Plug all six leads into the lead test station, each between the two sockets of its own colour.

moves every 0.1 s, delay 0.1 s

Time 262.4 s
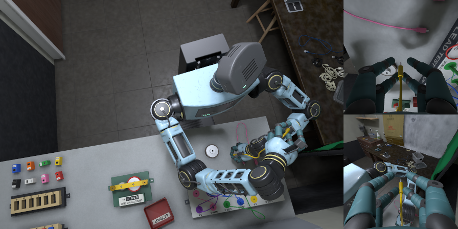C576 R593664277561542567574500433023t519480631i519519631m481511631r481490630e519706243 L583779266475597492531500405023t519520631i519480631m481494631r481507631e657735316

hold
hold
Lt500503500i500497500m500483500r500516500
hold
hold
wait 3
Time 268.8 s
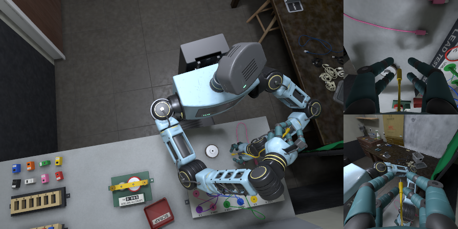C576 R593664277561542567574500433023t519480631i519519631m481511631r481490630e519706243 L585780266476597492530500405022t519519631i519481632m481481631r481519631e658735317

L500498501t500496499i500507498m500506498r500494498
Lt500490496i500516494m500515494r500485494
Lt500499500i500501500m500501500r500499500
Li500496501r500503501
Lm500495502r500505502
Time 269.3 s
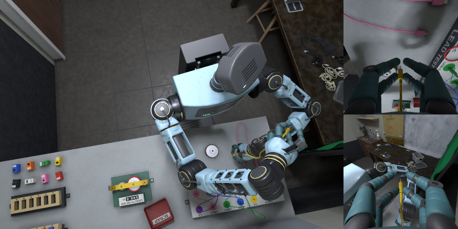C576 R593664277561542567574500433023t519480631i519519631m481511631r481490630e519706243 L585779266476597492530500405010t519514630i519488630m481486630r481513630e658734317

Li500496501
hold
hold
Lt500495500i500504500m500505500r500495500
hold
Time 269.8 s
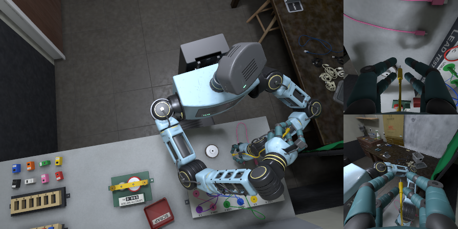C576 R593664277561542567574500433023t519480631i519519631m481511631r481490630e519706243 L585779266476597492530500405014t519515631i519485631m481484631r481516631e658734317

Lt500495500i500504500m500505500r500495500
Lt500495500i500504500m500505500r500495500
Lt500495500i500504500m500501500r500499500
Lt500495500i500504500
Lt500496500i500504500m500500499r500500499
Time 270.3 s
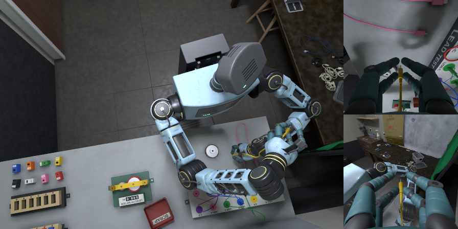C576 R593664277561542567574500433023t519480631i519519631m481511631r481490630e519706243 L585779266476597492530500405000t519507631i519491631m481488632r481512632e658734317

Li500504500
Lt500497499i500504499m500506498r500494498
Lt500487492i500520489m500522489r500478489
Lt500491495i500513493m500515494r500485494
Lt500498499i500503498m500505498r500495498
hold
Lt500510501i500490501m500509496r500491496
Lt500515501i500489501m500517492r500484492
